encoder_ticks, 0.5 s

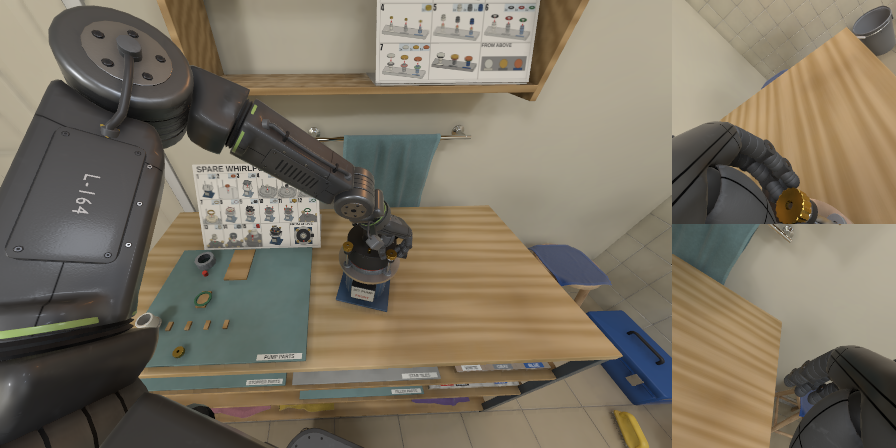R joints 27 105 -4 120 96 -71 30, 418 -385 382, 0 0 -100, 100 0 0, 81, tips 13 -10 103, 18 89 104, 3 90 105, -11 90 102, -24 88 86. L joints 129 20 -138 110 99 -17 29, 491 7 225, 0 0 -100, -59 81 0, 25, tips 13 -20 105, 20 -58 105, 5 -57 105, -8 -35 52, -18 -33 47. Torso joints 720. Base. Head 18 42. Camera 132 23 617, 71 23 -67, 31 -95 0
2359,3241,2002,3413,3143,1243,2385,81,13,-10,103,18,89,104,3,90,105,-11,90,102,-24,88,86,3515,2276,478,3304,3176,1856,2374,25,13,-20,105,20,-58,105,5,-57,105,-8,-35,52,-18,-33,47,720,0,0,2048,2252,2525

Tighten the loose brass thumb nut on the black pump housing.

2360,3241,2001,3413,3143,1243,2384,81,13,-10,103,18,89,104,3,90,105,-11,90,102,-24,88,86,3516,2272,477,3303,3174,1856,2377,17,13,-25,105,20,-54,105,5,-53,105,-8,-34,55,-17,-32,50,720,0,0,2048,2252,2525
